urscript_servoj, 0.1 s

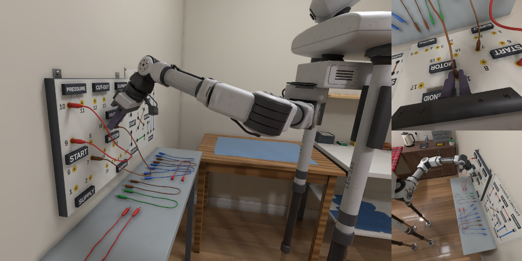R joints -58 94 76 95 -77 -73 -31, 887 83 1080, 58 -7 -81, 13 99 1, 11. Torso joints 661. Base. Camera 618 771 1247, 0 -97 -24, -100 -1 6
servoj([-1.0100, 1.6404, 1.3307, 1.6505, -1.3424, -1.2668, -0.5347])
rq_move(230)
set_torso([0.661])
set_base([0.000, 0.000, 0.0000])

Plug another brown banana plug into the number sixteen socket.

servoj([-1.0050, 1.6403, 1.3313, 1.6425, -1.3416, -1.2662, -0.5320])
rq_move(255)
set_base([0.000, 0.000, -0.0001])
